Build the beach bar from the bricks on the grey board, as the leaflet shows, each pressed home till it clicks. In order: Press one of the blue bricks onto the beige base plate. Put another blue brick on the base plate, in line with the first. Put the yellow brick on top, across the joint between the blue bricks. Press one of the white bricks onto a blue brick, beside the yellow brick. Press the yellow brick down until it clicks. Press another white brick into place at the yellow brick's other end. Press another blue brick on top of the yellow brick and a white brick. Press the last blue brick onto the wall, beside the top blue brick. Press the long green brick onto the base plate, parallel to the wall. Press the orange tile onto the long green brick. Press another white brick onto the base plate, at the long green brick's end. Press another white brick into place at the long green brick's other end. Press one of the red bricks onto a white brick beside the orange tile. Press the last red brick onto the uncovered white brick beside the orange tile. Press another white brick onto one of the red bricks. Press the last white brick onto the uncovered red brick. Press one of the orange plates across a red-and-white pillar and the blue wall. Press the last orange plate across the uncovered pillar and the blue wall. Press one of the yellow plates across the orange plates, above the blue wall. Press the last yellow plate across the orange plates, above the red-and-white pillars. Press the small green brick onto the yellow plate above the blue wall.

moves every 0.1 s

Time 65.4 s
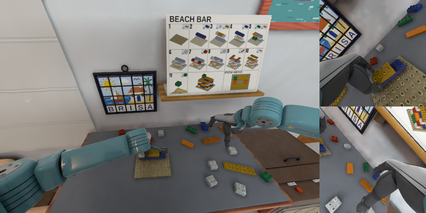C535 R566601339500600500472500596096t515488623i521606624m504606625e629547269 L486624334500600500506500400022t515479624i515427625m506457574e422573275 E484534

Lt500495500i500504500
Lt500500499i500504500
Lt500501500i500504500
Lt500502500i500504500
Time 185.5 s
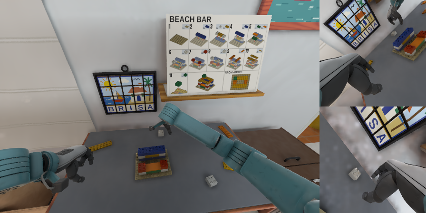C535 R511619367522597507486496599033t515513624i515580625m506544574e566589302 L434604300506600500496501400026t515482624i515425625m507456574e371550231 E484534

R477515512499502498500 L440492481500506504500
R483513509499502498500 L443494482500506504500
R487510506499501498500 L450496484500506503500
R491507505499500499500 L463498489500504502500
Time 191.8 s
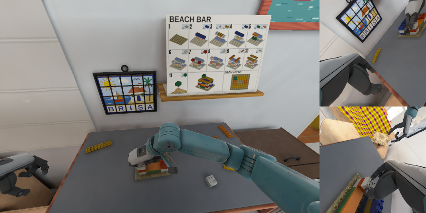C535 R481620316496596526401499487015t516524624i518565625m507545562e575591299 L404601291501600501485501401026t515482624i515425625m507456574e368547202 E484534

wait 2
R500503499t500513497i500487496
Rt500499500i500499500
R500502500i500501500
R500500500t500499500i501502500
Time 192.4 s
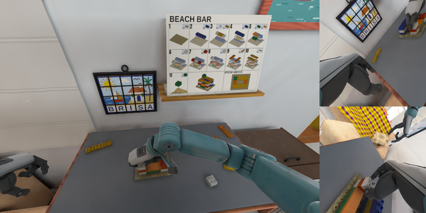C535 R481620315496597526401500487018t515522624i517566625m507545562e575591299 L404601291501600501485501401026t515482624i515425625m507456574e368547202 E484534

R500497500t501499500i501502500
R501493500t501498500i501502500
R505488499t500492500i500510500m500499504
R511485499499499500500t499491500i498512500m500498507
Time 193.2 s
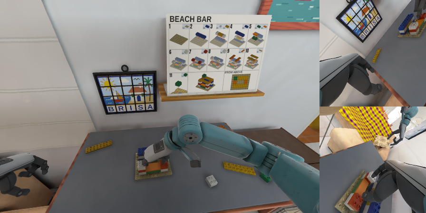C535 R499614313496598520402500483033t515513624i516580626m506543573e588586298 L404601291501600501485501401026t515482624i515425625m507456574e368547202 E484534

R561507492493495499500i499500500
R562510492493495499500
R562511492493495498500m500500501
R561512492493496498500
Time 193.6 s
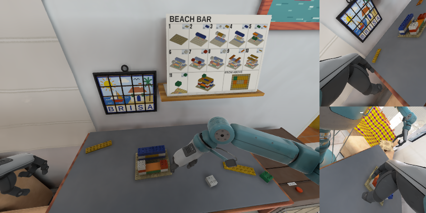C535 R522617309497599512403499476034t515513624i515580626m506543574e611577285 L404601291501600501485501401026t515482624i515425625m507456574e368547202 E484534

R561513492494496498500
R559514493494495498500
R552514494494496498500
R542513495495497498500
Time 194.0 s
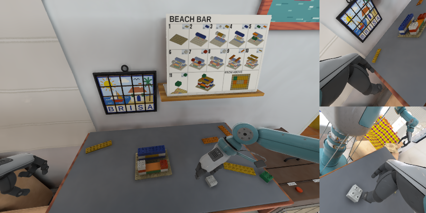C535 R548623305499600502404499470034t515513624i515580626m506543574e625562273 L404601291501600501485501401026t515482624i515425625m507456574e368547202 E484534

R528510496
R515507497499498499500
R506504499
hold
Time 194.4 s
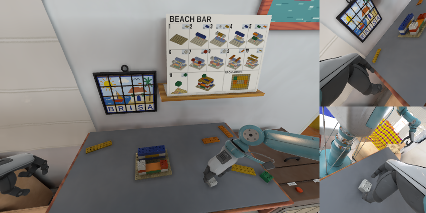C535 R554626304499600500405500468034t515513624i515580626m506543574e627558271 L404601291501600500485501401026t515482624i515425625m507456574e368547202 E484534

R500500500
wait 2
R500504500t500505500i500495500
R500508500
R500511500t500505500i500495500
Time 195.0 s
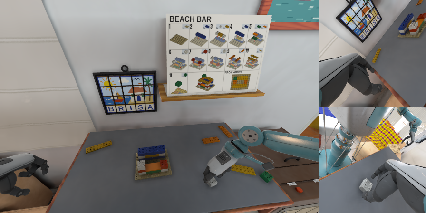C535 R554627304500600500405500468031t515515624i515578626m506543574e627559271 L404601291501600501485501401026t515482624i515425625m507456574e368547202 E484534

R500510500t500504500i500494500
R500508500t500504500i500494500
R500505500i500494500
Rt500504500i500494500
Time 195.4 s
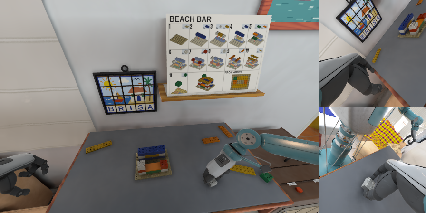C535 R554631304500600500405500468022t515520624i515571626m506543574e627560271 L404601291501600501485501401026t515482624i515425625m507456574e368547202 E484534

Rt500504500i500494500
Rt500504500i500494500
Rt500504500i500493500
Rt500506499i501492498m500500499
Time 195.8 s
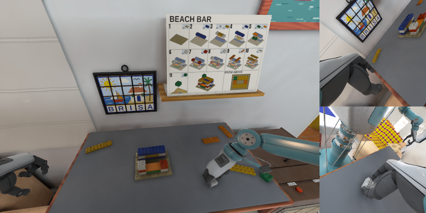C535 R554631304500600500405500468017t515523624i515567626m506543574e627560271 L404601291501600501485501401026t515482624i515425625m507456574e368547202 E484534

Rt501514497i502485495m500500497
R498497501t501522494i503479492
R495494502t502522494i503481493m500500497
R485489505499502500500t502523493i504480493m500500497
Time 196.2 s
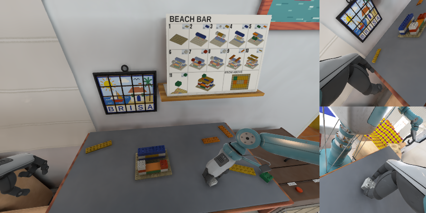C535 R553630305500600500405500468015t515524624i515564625m506543571e626561271 L404601291501600500485501401026t515482624i515425625m507456574e368547202 E484534

R474486508499503500500m500500497
R460483511500504500500t502522494i503479493m500500497e482523521
R451482514501505500500
R445482516500506500500m500500497
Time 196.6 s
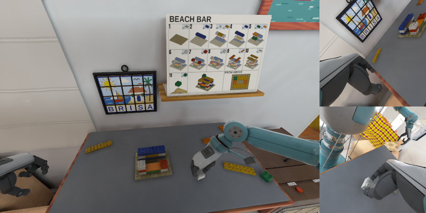C535 R538623309500600500404500474015t515524624i516565626m506543568e619570279 L404601291501600501485501401026t515482624i515425625m507456574e368547202 E484534

R444483516500506500500
R444485516500506500500m500500497
R446489515500506500500
R455495513500505500500m500501498
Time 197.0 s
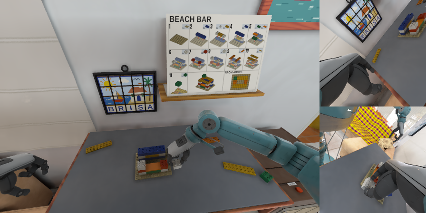C535 R515617316500600499402500482015t515524624i516565626m506543565e601580293 L404601291501600500485501401026t515482624i515425625m507456574e368547202 E484534

R466500510501504501500
R480504506
R490504503m500501499
R497503501500501500500
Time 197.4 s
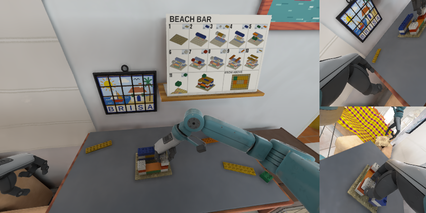C535 R505618319500600500401500485016t515524624i516565626m506544564e592583297 L404601291501600500485501401026t515482624i515425625m507456574e368547202 E484534

hold
hold
hold
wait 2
R500501499
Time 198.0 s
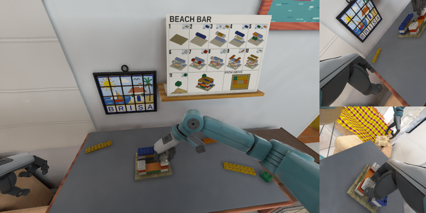C535 R505618319500600500401500486016t515524624i515565626m506545563e592583297 L404601291501600500485501401026t515482624i515425625m507456574e368547202 E484534

hold
R500502499
hold
R500502500
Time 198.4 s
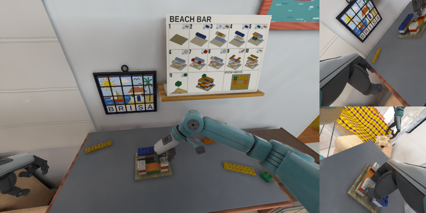C535 R505619318500600500401500486016t515524624i515565626m506545563e592584297 L404601291501600500485501401026t515482624i515425625m507456574e368547202 E484534

R500502500
hold
hold
R500505500t503526492i504475490
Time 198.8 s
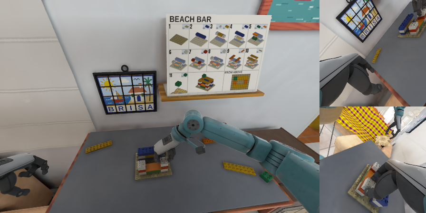C535 R505619319500600500401500486016t515524624i515565626m506545563e592584297 L404601291501600501485501401026t515482624i515425625m507456574e368547202 E484534

R500509500t503527492
R500511500
R500512500
R500511500
